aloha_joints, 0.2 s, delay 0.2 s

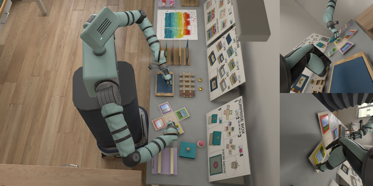R joints 16 67 -48 103 -93 38 61, 376 -276 22, 54 5 -84, -28 95 -11, 39, tips 12 4 104, 12 74 105, 5 37 62. L joints 48 45 -81 104 43 -10 16, 374 1 70, 13 -39 -91, -28 87 -41, 0, tips 18 -37 68, 15 -39 104, 5 -37 62. Torso joints 333. Base. Camera 182 -855 1603, 0 48 -88, 99 -11 -6
[0.830, 0.791, -1.417, 1.820, 0.759, -0.180, 0.279, 0.00, 0.018, -0.037, 0.068, 0.015, -0.039, 0.104, 0.005, -0.037, 0.062, 0.280, 1.169, -0.837, 1.791, -1.627, 0.661, 1.073, 0.48, 0.012, 0.004, 0.104, 0.012, 0.074, 0.105, 0.005, 0.037, 0.062, 0.333, 0.000, 0.000, 0.000]

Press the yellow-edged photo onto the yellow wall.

[0.809, 0.764, -1.390, 1.812, 0.750, -0.213, 0.290, 0.00, 0.018, -0.037, 0.068, 0.015, -0.040, 0.104, 0.005, -0.037, 0.062, 0.324, 1.217, -0.789, 1.782, -1.666, 0.661, 1.384, 0.48, 0.013, 0.005, 0.104, 0.013, 0.074, 0.105, 0.005, 0.037, 0.062, 0.333, 0.000, 0.000, 0.000]
